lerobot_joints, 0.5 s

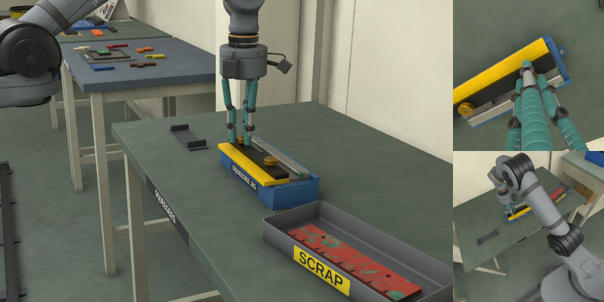R joints -4 -6 46 79 -18 65 160, 651 90 84, 0 0 -100, -22 98 0, 25. Torso joints 780. Base. Camera 181 -938 467, 36 86 -35, 92 -39 0
{"j1.pos": -4.5, "j2.pos": -5.8, "j3.pos": 45.8, "j4.pos": 78.6, "j5.pos": -18.0, "j6.pos": 65.4, "j7.pos": 160.1, "grip.pos": 20, "t1.pos": 780.1, "forward.pos": 0.0, "left.pos": 0.0, "turn_left.pos": 0.0}

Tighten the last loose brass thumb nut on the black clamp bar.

{"j1.pos": -2.5, "j2.pos": -8.4, "j3.pos": 45.9, "j4.pos": 78.5, "j5.pos": -18.1, "j6.pos": 65.4, "j7.pos": 141.5, "grip.pos": 32, "t1.pos": 780.1, "forward.pos": 0.0, "left.pos": -0.1, "turn_left.pos": 0.0}
